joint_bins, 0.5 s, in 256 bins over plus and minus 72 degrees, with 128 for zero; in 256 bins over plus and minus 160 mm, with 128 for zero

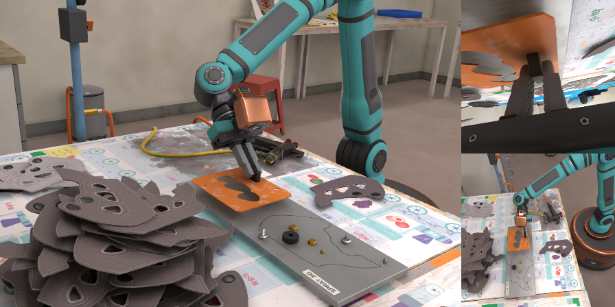R joints 15 12 109 52 65 -111, 760 -17 57, 25 68 -69, -94 35 0, 12. Base. Camera 1594 471 464, -78 -51 -36, -56 83 4

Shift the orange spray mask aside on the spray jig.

128 129 129 129 127 126 0 128 128 128
